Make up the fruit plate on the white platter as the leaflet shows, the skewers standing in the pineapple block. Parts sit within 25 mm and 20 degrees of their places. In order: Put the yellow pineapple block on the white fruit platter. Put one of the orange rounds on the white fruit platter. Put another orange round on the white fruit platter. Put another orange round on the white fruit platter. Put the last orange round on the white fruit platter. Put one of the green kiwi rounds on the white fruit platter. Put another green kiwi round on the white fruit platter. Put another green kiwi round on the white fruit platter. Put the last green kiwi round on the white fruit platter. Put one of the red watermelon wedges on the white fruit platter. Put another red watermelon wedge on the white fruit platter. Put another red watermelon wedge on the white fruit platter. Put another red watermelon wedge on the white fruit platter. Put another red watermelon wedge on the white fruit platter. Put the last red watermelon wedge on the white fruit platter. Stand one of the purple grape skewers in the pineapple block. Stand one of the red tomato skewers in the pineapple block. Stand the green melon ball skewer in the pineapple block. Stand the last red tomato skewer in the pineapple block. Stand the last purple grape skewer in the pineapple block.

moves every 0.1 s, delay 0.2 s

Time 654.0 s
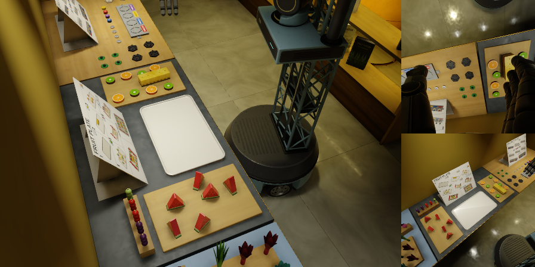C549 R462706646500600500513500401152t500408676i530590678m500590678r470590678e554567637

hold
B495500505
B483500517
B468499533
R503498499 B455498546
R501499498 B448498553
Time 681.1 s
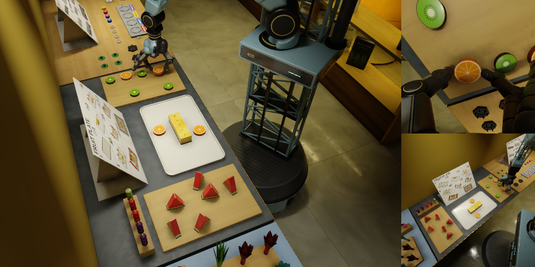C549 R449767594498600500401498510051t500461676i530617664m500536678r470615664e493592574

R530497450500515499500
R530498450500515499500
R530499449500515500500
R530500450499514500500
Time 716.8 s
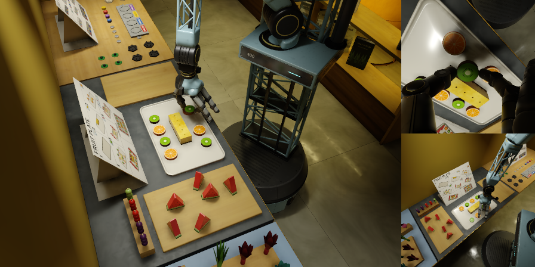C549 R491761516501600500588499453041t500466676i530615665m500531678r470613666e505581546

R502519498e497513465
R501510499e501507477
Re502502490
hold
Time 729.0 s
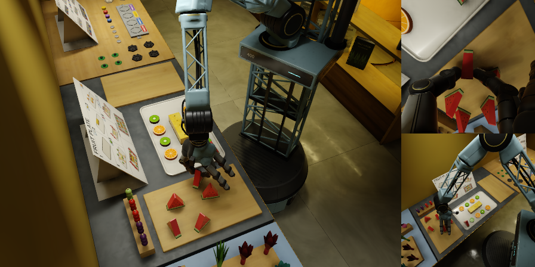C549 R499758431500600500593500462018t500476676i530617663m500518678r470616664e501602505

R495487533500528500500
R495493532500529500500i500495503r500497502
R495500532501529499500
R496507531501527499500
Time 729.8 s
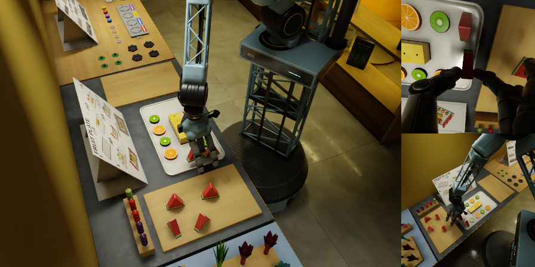C549 R495756456500600500543500410018t500476676i530608669m500518678r470609669e511587514

R500508501
hold
hold
Rt500502499m500496499
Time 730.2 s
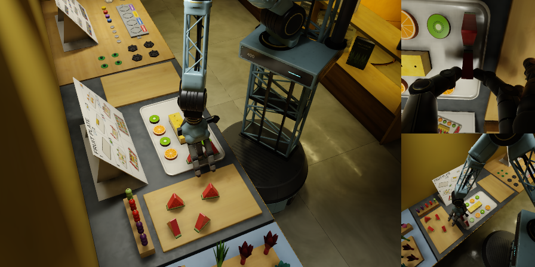C549 R495763459500600500539500408018t500477676i530608669m500518678r470608669e509591510

Rt500501500m500499500
Rt500499500m500501500
R500499500
R500498500t500499500m500501500
R500495500t500498500m500501500
R500484500t500497500m500503500
R499473497t500495500i500505497m500507500r500505496e505485518
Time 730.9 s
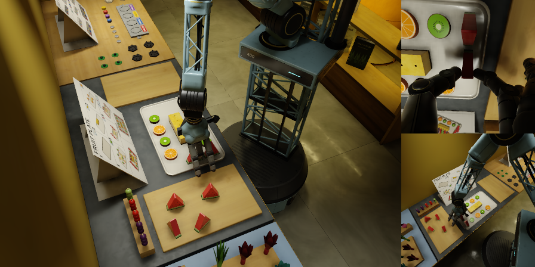C549 R495763459500600500539500408021t500475676i530608669m500520678r470608669e509591510

R494468481500501500500i500511493r500510493e504489515
R488469462500502500500t500498500i500512491r500513491e502497503
R485479447500503500500i500510492r500510492e496509489
R483489440500504500500i500507494r500507494e492519477
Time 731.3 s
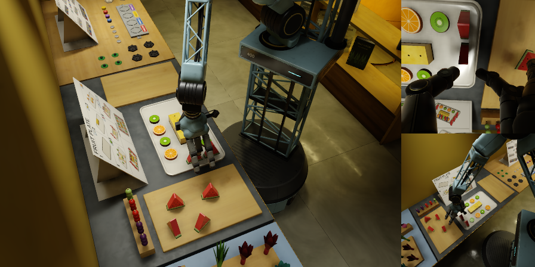C549 R493751453500600500538500407031t500471676i530616665m500526678r470615665e511586515

R481496438500504499500e490526470
R481499438500504500500e491529468
R482503441499504501500i500501499e492531467
R484506445499503501500r500501499
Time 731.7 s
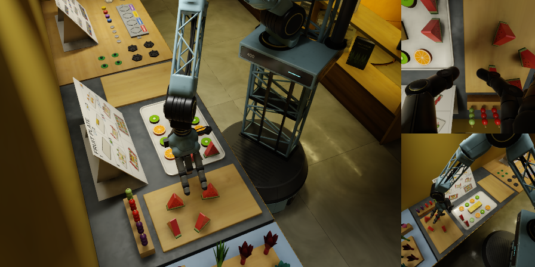C549 R485746428501600501532501405033t500471676i530624657m500527678r470623658e508593507

R487510459499502500500
R492512475
R496508490
R499503498499500501500
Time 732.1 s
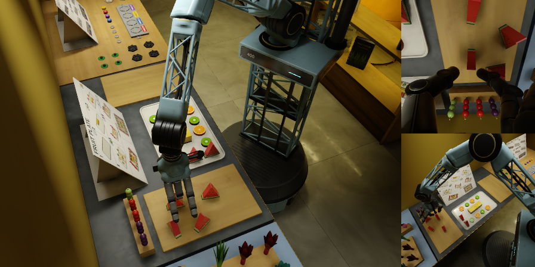C549 R479749407501600501528501404033t500471676i530625657m500527678r470624657e505607494

hold
hold
R499512500t500502500m500497500
R499523500t500505500m500494500
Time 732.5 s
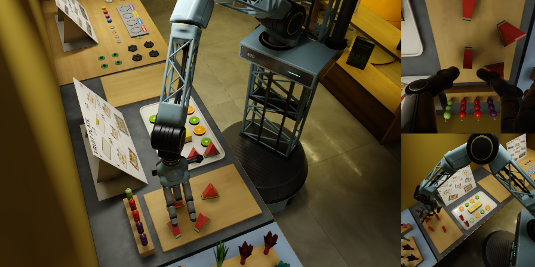C549 R478751405500600500528500404033t500471676i530625657m500527678r470625657e505609492

R499526500t500505500
R500519500t500505500m500494500
R500510501t500505500m500494500
Rt500505500m500494500
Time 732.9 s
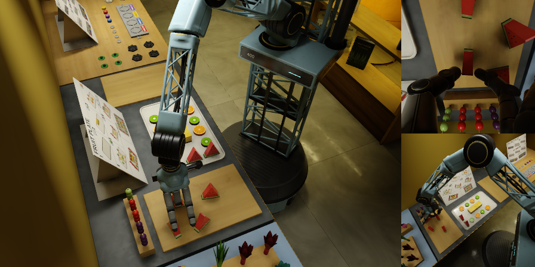C549 R478759405500600500528500404024t500475676i530625657m500522678r470625657e503614489

R499500500t500501500m500498499
Rt500503499i500497503m500494498r500497503
Ri500493506m500494497r500494505
R500498500t500505499m500493498r500493506
R501489501i500494505r500492506
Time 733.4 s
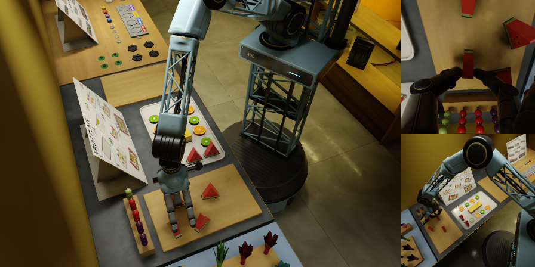C549 R478761405500600500528500404019t500477676i530624657m500519679r470624657e503615488

R502478504i500494505r500492506
R508470517500499500500i500494505r500492506
R514470531500498500500i500496503r500493505
R519481542500497500500i500500499
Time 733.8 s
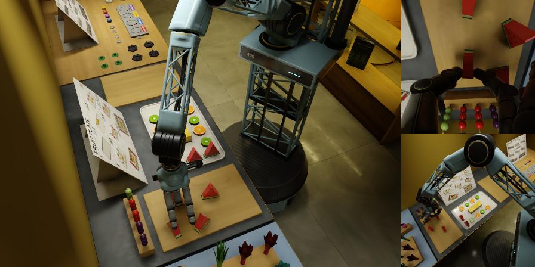C549 R478756406500600500528500404018t500478676i530617663m500519679r470615664e504612490

R520495549500497500500
R514504554501496499500
R504507556501496499500e496484529
R488510552501496499500e488493529
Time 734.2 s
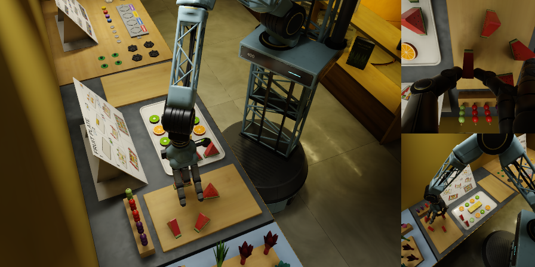C549 R485749423499600499532499405018t500478676i530611668m500519679r470609669e509597501

R476513546501497499500e483500525
R476520534501498499500e481508515
R483526522e483514504
R492523510
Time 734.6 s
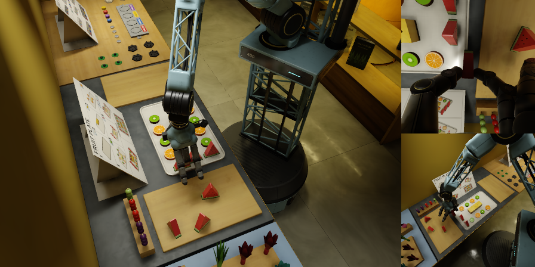C549 R482753445500600500538500407018t500478676i530610669m500519679r470609669e505593513

R497516503
R499507500
hold
hold
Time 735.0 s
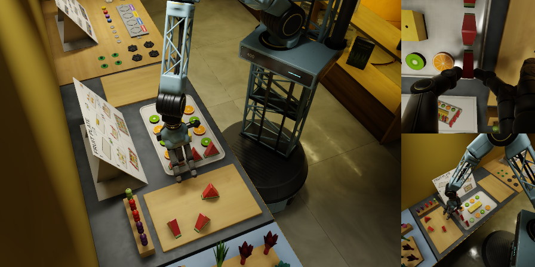C549 R477762451501600500538500408018t500478676i530610669m500519679r470609669e499598513

hold
Rt500502499i500503498m500496499
R500499500t500500501i500501500m500500501
Rt500499500m500501500
Rt500499500
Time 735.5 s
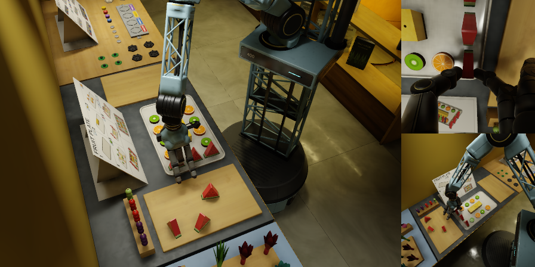C549 R477762451500600500538500408018t500478676i530610669m500519679r470609669e499598513

R500499500t500499499i500499501m500501499
R500495500t500498499i500497502m500501499
R501484500t500495500i500499501m500505500r500501499
R501474498500501500500t500494500i500508494m500507500r500508494
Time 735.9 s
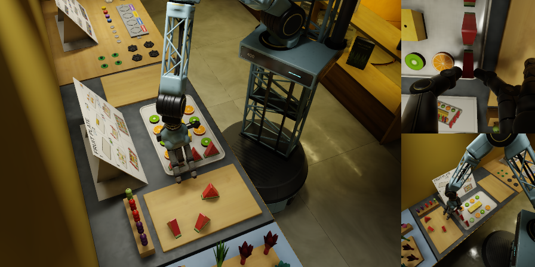C549 R477762451500600500538500408021t500476676i530610669m500521679r470609669e500598513

R505475487500511500500t500496500i500511492m500505500r500512491
R510482475500522500500i500511491r500512491
R512489470500527500500i500509492r500509494
R511494473500528500500i500505496r500505496
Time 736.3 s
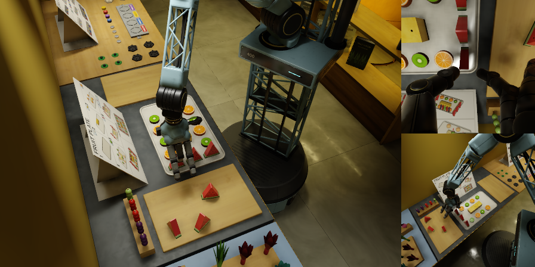C549 R479753448500600500527500404032t500471676i530615665m500526679r470617663e504593515

R509496476500529500500i500505496r500503497
R509497476500529500500
R510498477500529500500i500505496
R509498479500528500500i500503497
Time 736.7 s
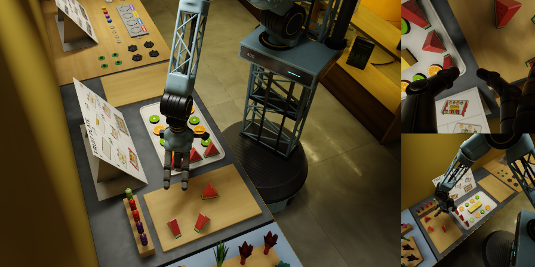C549 R483750436500600500484500401032t500471676i530621661m500527679r470623658e512592505

R508499479500528501500r500501500
R508499479500528501500i500503497e515503482
R508499480500528500500e513503483
R507499481500529500500e515503482
